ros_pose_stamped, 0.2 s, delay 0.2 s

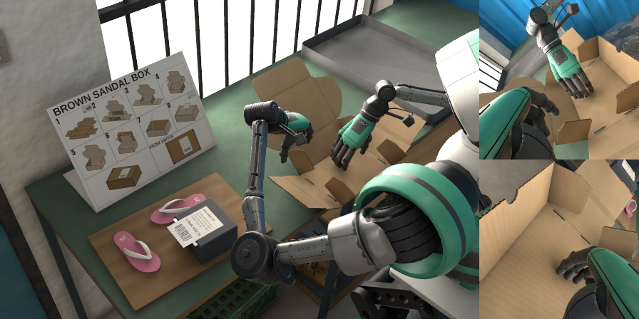R 408 -182 843, 9 -11 -99, 1 99 -11, 70, tips 15 4 125, 21 89 126, 4 90 125, -12 90 122, -27 92 108. L 451 28 976, 4 -13 -99, -3 99 -13, 52, tips 15 0 125, 16 -91 126, 6 -43 74, -10 -40 66, -22 -39 59. Base. Camera -190 792 1867, 54 -48 -69, -66 -75 1
right_pose: {position: {x: 0.4075, y: -0.1823, z: 0.8429}, orientation: {x: 0.001, y: 0.997, z: -0.057, w: 0.045}}
right_gripper: {position: 0.0698}
right_thumb: {thumb_x: 0.0153, thumb_y: 0.0043, thumb_z: 0.1245}
right_index: {index_x: 0.0208, index_y: 0.0887, index_z: 0.1257}
right_middle: {middle_x: 0.0040, middle_y: 0.0896, middle_z: 0.1254}
right_ring: {ring_x: -0.0121, ring_y: 0.0901, ring_z: 0.1219}
right_little: {little_x: -0.0275, little_y: 0.0917, little_z: 0.1083}
left_pose: {position: {x: 0.4514, y: 0.0281, z: 0.9759}, orientation: {x: -0.017, y: 0.998, z: -0.065, w: 0.020}}
left_gripper: {position: 0.0524}
left_thumb: {thumb_x: 0.0154, thumb_y: 0.0001, thumb_z: 0.1248}
left_index: {index_x: 0.0156, index_y: -0.0914, index_z: 0.1256}
left_middle: {middle_x: 0.0062, middle_y: -0.0433, middle_z: 0.0743}
left_ring: {ring_x: -0.0100, ring_y: -0.0404, ring_z: 0.0660}
left_little: {little_x: -0.0216, little_y: -0.0391, little_z: 0.0592}
base: {forward: 0.0000, left: 0.0000, turn_left: 0.000}

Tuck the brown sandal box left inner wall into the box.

right_pose: {position: {x: 0.4068, y: -0.1840, z: 0.8327}, orientation: {x: 0.001, y: 0.997, z: -0.070, w: 0.042}}
right_gripper: {position: 0.0752}
right_thumb: {thumb_x: 0.0152, thumb_y: 0.0043, thumb_z: 0.1245}
right_index: {index_x: 0.0219, index_y: 0.0991, index_z: 0.1239}
right_middle: {middle_x: 0.0039, middle_y: 0.0894, middle_z: 0.1254}
right_ring: {ring_x: -0.0121, ring_y: 0.0900, ring_z: 0.1219}
right_little: {little_x: -0.0277, little_y: 0.0924, little_z: 0.1077}
left_pose: {position: {x: 0.4793, y: -0.0197, z: 0.9177}, orientation: {x: -0.007, y: 0.999, z: 0.011, w: 0.044}}
left_gripper: {position: 0.0249}
left_thumb: {thumb_x: 0.0149, thumb_y: -0.0192, thumb_z: 0.1246}
left_index: {index_x: 0.0151, index_y: -0.0721, index_z: 0.1255}
left_middle: {middle_x: 0.0061, middle_y: -0.0433, middle_z: 0.0744}
left_ring: {ring_x: -0.0100, ring_y: -0.0404, ring_z: 0.0661}
left_little: {little_x: -0.0210, little_y: -0.0383, little_z: 0.0584}
